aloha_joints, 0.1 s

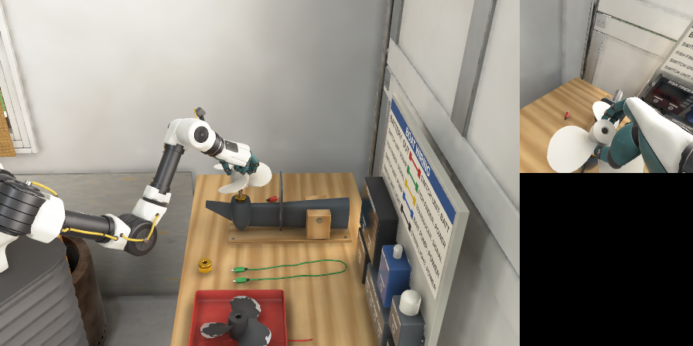R joints 47 11 95 -10 -97 47, 616 -352 1054, 30 14 -94, 63 -77 9, 42, tips 14 18 124, 24 75 125, 5 76 125, -10 43 56, -22 42 51. Torso joints 322. Base. Camera -476 -1125 1872, 71 46 -53, 54 -84 -1
[0.828, 0.196, 1.655, -0.168, -1.695, 0.813, 0.44, 0.014, 0.018, 0.124, 0.024, 0.075, 0.125, 0.005, 0.076, 0.125, -0.010, 0.043, 0.056, -0.022, 0.042, 0.051, 0.322, 0.000, 0.000, 0.000]

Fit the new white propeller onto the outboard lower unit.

[0.765, 0.194, 1.656, -0.169, -1.636, 0.836, 0.29, 0.021, 0.065, 0.105, 0.021, 0.051, 0.118, 0.005, 0.051, 0.116, -0.010, 0.044, 0.056, -0.021, 0.042, 0.051, 0.322, 0.000, 0.000, 0.000]
